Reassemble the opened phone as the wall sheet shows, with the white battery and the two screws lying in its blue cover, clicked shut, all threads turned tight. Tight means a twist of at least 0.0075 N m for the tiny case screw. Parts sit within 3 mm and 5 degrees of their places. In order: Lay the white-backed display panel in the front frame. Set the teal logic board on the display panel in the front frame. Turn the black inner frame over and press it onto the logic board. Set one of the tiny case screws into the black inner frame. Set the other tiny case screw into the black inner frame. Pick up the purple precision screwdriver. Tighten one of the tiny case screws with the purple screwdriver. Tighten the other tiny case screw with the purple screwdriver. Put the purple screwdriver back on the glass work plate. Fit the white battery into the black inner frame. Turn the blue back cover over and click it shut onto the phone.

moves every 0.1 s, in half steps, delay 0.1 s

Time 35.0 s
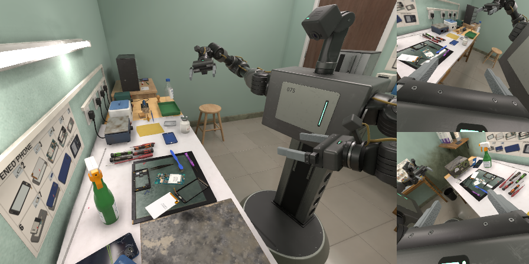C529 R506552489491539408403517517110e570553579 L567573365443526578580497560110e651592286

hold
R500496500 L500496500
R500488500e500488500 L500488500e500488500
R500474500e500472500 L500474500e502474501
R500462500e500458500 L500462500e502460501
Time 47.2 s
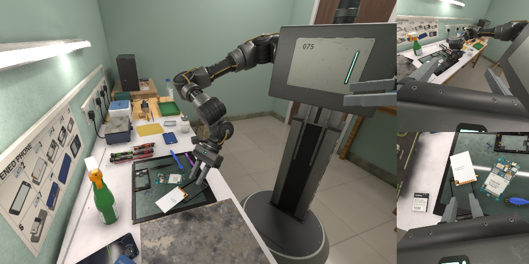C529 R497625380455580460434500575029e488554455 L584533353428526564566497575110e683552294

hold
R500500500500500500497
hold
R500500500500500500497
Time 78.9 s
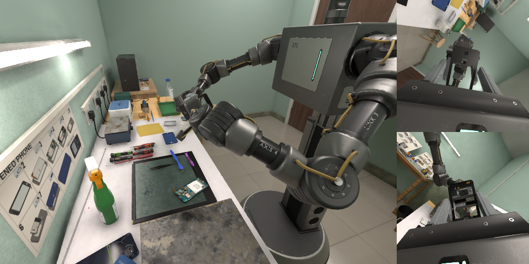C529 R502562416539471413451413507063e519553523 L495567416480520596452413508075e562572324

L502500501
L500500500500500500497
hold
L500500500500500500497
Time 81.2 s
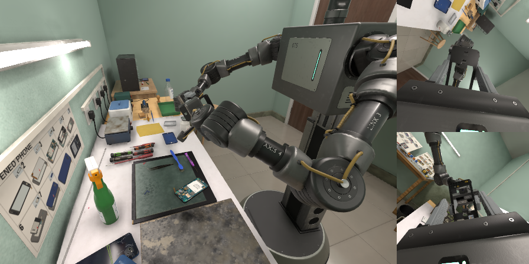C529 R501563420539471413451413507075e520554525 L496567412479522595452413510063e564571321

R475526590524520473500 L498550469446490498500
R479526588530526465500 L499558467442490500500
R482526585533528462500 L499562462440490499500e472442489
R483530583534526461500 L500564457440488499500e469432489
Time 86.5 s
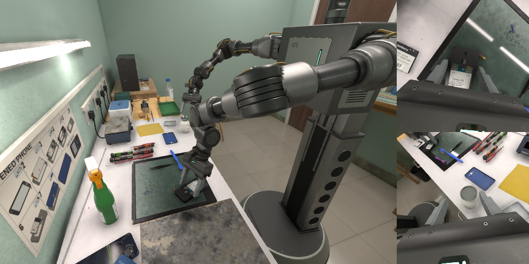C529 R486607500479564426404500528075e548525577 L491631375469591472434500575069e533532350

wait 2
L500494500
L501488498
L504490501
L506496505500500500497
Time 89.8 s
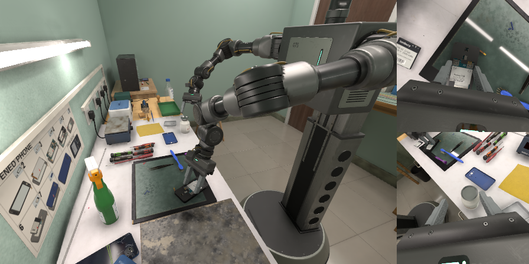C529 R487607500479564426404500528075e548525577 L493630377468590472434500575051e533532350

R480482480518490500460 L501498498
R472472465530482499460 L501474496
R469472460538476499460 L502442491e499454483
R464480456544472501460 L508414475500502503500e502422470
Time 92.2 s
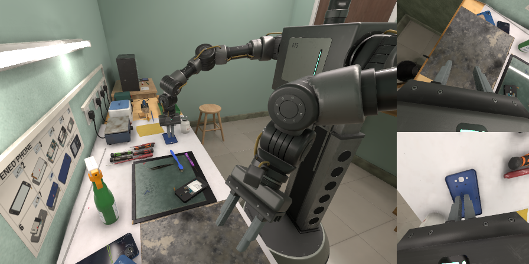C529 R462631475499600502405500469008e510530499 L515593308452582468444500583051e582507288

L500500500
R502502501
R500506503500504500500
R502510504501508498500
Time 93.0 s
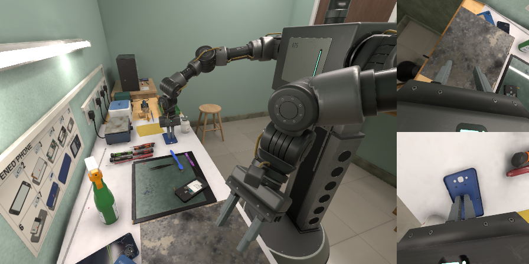C529 R462633475500600502404500472008e511532498 L515593308452582468444500583051e582507288

R500504500
R500504500
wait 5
R502502501500500500497
hold
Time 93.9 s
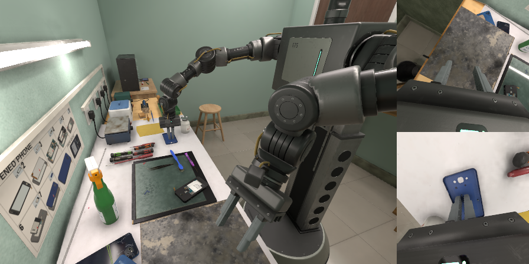C529 R462634475500600502404500472008e511533498 L515593308452582468444500583051e582507288

hold
R500502500
hold
hold
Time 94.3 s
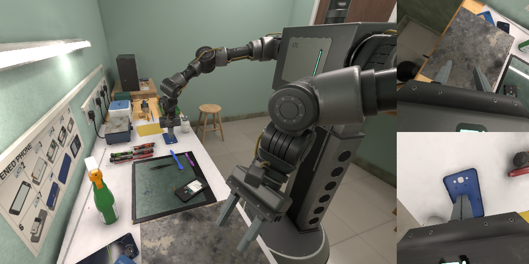C529 R462634475500600502404500472001e511533498 L515593308452582468444500583051e582507288

hold
hold
R500490500 L494490519507494495460
R501478498 L487478539513486491460
R501456493497502500500 L479464567522478484464
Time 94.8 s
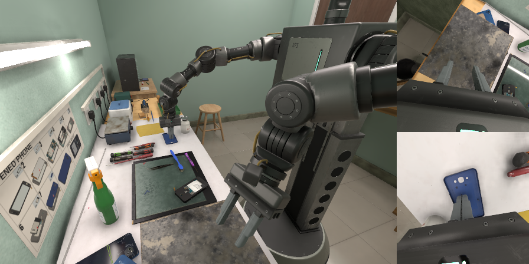C529 R462633475500600502404500472001e511532498 L514592311455584469442498581038e581506289

R507440482491502498500 L475458584528470480500
R518426452481506494500 L473460598534464476500
R533426420469508489500 L471466604535462475500e430466566
R540430399461510487500 L469476606538462475500e434468570
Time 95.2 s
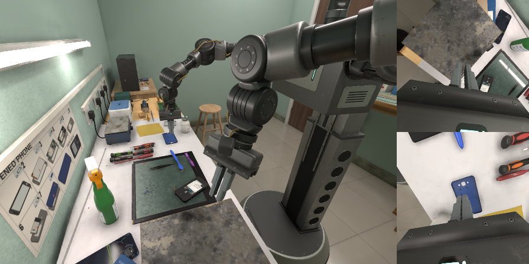C529 R465620468502600492403500475001e510523504 L509584329474594480425493565009e567498300

R540438392458512487500 L468486607538462475500e441474568
R541446385455512485500 L468496610538462475500e443498562
R545454380452512485500 L467504612538462475500e446520556
R545466378452514485500 L468516607538462475500e449536553
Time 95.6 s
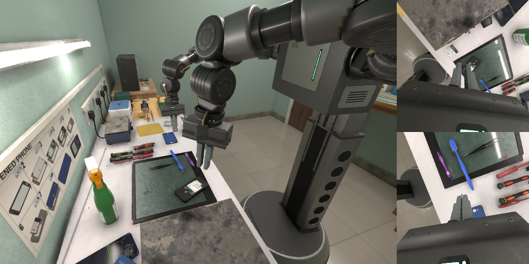C529 R474608446509592463402503482001e510521511 L502581351494600502409494540009e554493314

R546476373451514484500 L465526610538462475500
R545492378451514484500 L464536609538464475500
R545504378449514485500 L465544607537462476500
R542516388452512485500 L468552602534464479500
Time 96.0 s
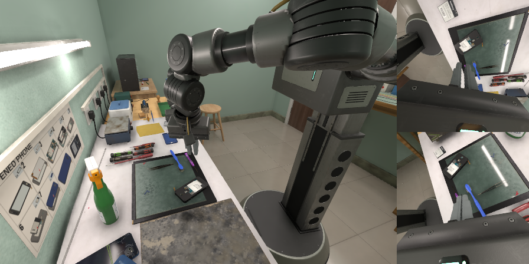C529 R483604420513573433401509490001e512532514 L495587374509595529401505513009e544503325

R539522397456512486500 L471556591530470481500
R529526417465510491500 L484556568522480487500
R525526434471508494500 L495552549511490494500
R517520456480506496500 L502540528
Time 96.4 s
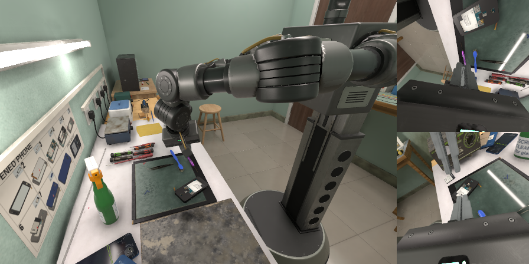C529 R490608401513551415401515494001e516550510 L490599391513587548402517496009e538518334

R514514472488504495500 L503526515
R505506485494502498500 L503512505
R504504493 L503506503
hold
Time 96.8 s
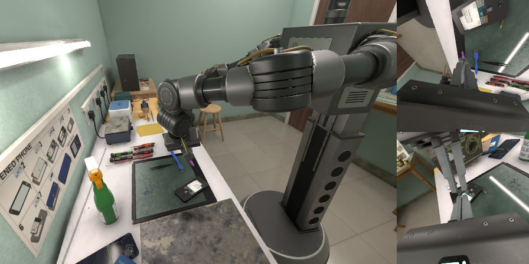C529 R492610395512544411402517495001e519558507 L491604394513587548402517496009e537523336

hold
R500500500 L500500500
hold
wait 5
L502504504502498501500
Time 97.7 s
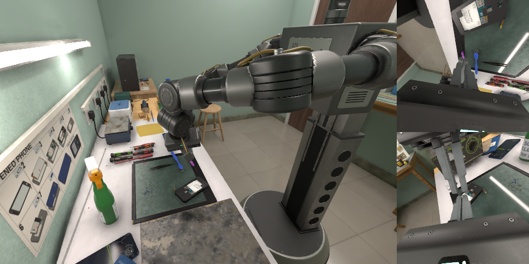C529 R492610395512544411402517495001e519558507 L491604395513587548402517496009e537524336

L502510507
L502510507
L500506506
L500504503
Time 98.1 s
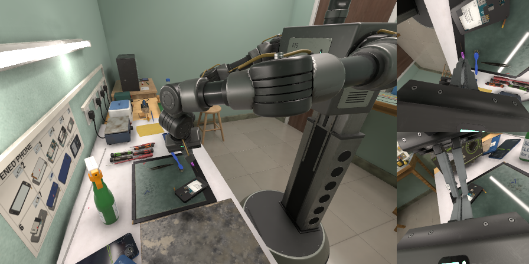C529 R492610395512544411402517495001e519558507 L491606396512586549401516495009e537525336

L502504501501500498500
hold
L502502501
hold
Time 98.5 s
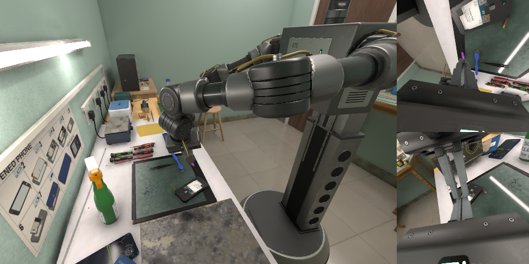C529 R492610395512544411402517495001e519558507 L491606396513586549402517495009e537526336

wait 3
L500500500
hold
hold
L500500500500500500497
hold
hold
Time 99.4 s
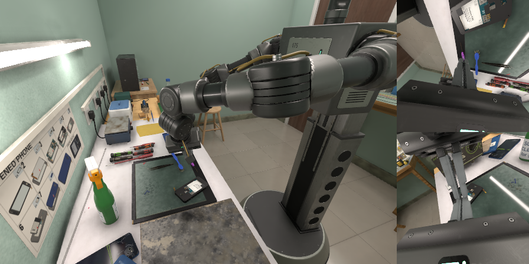C529 R492610395512544411402517495001e519558507 L491606396513586549402517495002e537526337

hold
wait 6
R500500500499500502508
hold
hold
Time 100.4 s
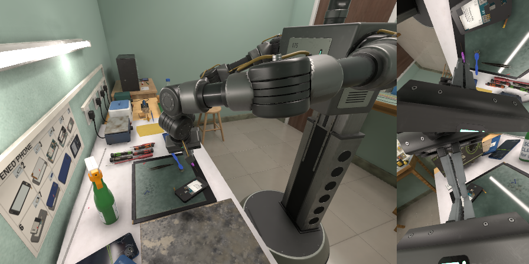C529 R492610395512544411401517495007e519558507 L491606396513586549402517495002e537526337

hold
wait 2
R505510510503504500500 L496496489496502502500
R514522515507508501500 L490498475492506506500
R527532499518518507500 L479522460484516512500
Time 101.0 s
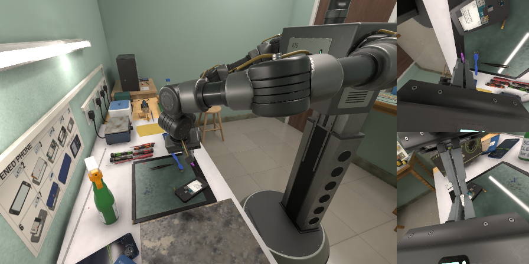C529 R493612396510545411401516497008e519559508 L490606394512587548401516496002e537525337

R538532475526528512500 L471552448476524516500
R547532461532536515500 L465568440471530518500
R546530463531536513500 L465568440470530519500
R532536469525526511500 L469562450474524517500
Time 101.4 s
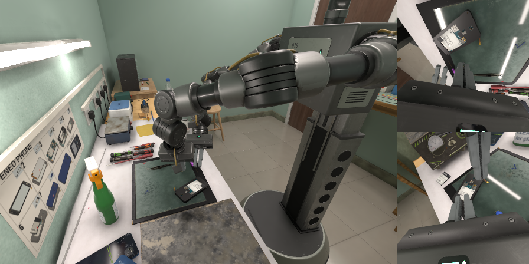C529 R500618391488560421402507520008e521562507 L484617384509595531401506512002e534525344

R517542475515516507500 L478552465481516513500
R504538483507508504500 L489542480489508506500
R499532489 L495532493
R497520495 L498518499
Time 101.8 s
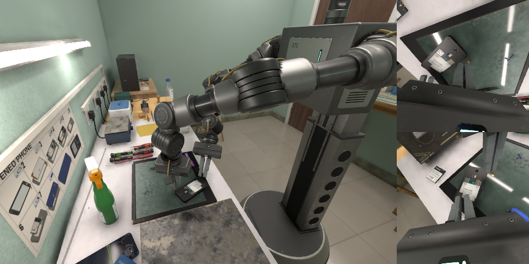C529 R504626386478567429405500530008e522566498 L480627377505598519402500522002e533530351

R500514497 L502510501
R500510500
R500508500
R500506500
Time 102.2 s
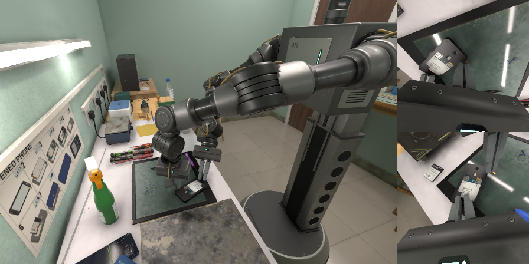C529 R503629386478567429405500530008e523567497 L481629377504598519402500522002e533532352

R500508500
hold
hold
hold
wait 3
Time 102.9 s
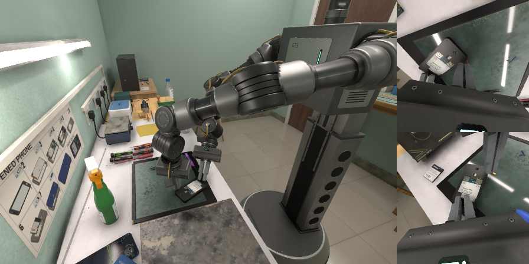C529 R503629385478566428405500530008e524568497 L481628378504598519402500521002e533532352

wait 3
L497502495499500502500
L494502492497500503500
L495502493497500503500
L497504495
hold
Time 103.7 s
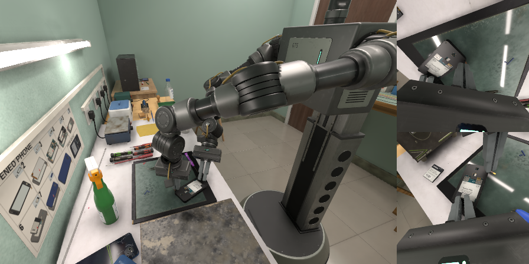C529 R503629385478566428405500530008e524568497 L480629376503598518402499521002e533532351

L498504499
hold
L500504500499500502500
L500502500
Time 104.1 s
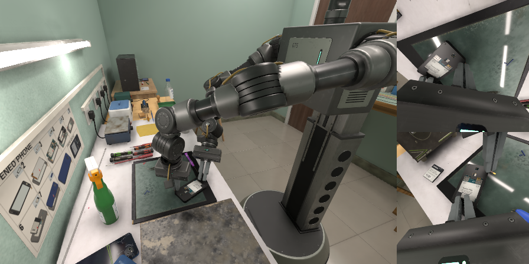C529 R503629385478566428405500530008e524568497 L480629376503598517402499521002e533532352

hold
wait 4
L500502500
L500504500
hold
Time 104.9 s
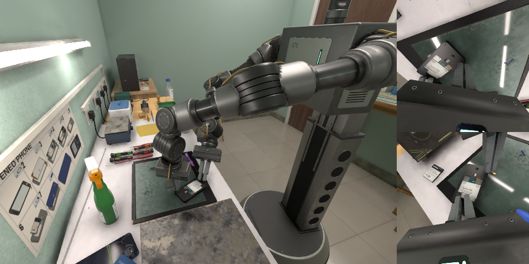C529 R503629385478566428405500530008e524568497 L480630376502599517402498521002e533532351

hold
hold
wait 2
L498504499
L497504500
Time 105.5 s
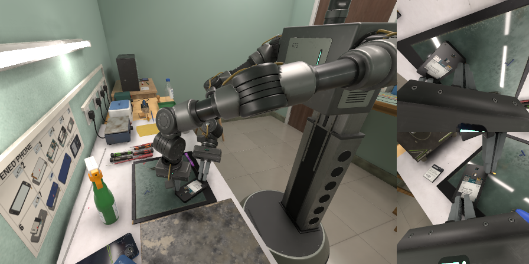C529 R503629385478566428405500530008e524568497 L480630376502599517402498521002e533532351

hold
hold
L500502500501500498497
hold
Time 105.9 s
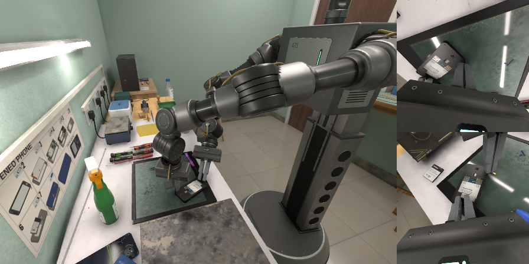C529 R503629385478566428405500530008e524568497 L480630376502599517402498521002e533532352

hold
L500502500500500500508
hold
hold
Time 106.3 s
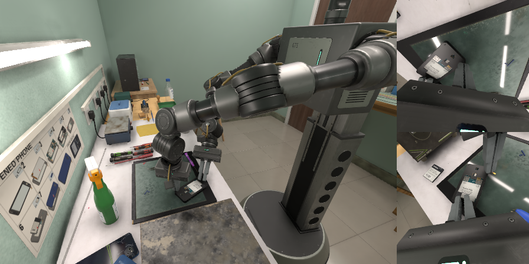C529 R503629385478566428405500530008e524568497 L480630376502598517402498521001e533533352

hold
L499500502
hold
hold
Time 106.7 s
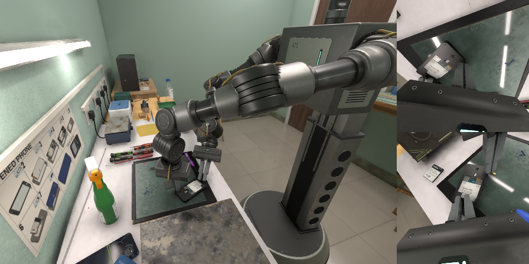C529 R503629385478566428405500530008e524568497 L480630376502598517402499521002e533533352

L498502499
L498504499
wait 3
L500502500
L501500498
hold
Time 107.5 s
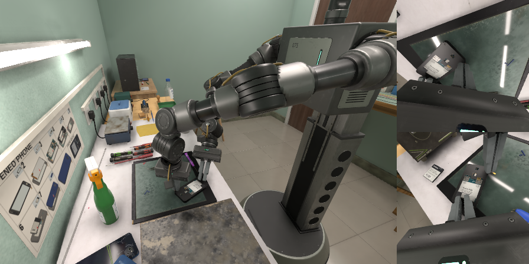C529 R503629385478566428405500530008e524568497 L480630376502598517402498521002e533533352

hold
L497502500
L497504500
hold
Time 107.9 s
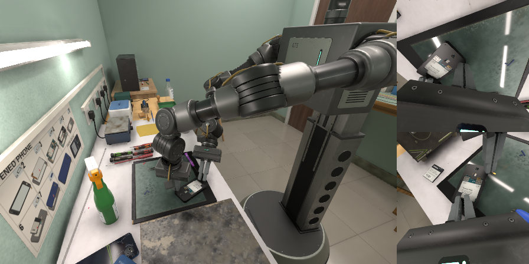C529 R503629385478566428405500530008e524568497 L480630376502598517402499521002e533533352

hold
hold
L500502500
L500500500
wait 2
